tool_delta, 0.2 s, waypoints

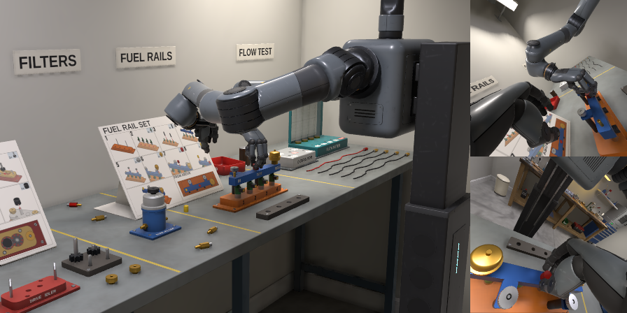R 69 419 1828, 0 100 0, 52 0 -86, 15, tips 17 30 124, 25 63 125, 6 62 124, -13 41 67. L -79 338 1741, 14 89 44, -28 46 -85, 33, tips 17 -22 123, 26 -71 125, 6 -71 125, -13 -40 67. Base. Camera 544, 0 21 98, 100 0 0

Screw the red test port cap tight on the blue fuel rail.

R499500499500500454495t499502500i500495500m500502500r500500499 L500500500500500501501t501501501i500500500m500500500r500500498 B500500500
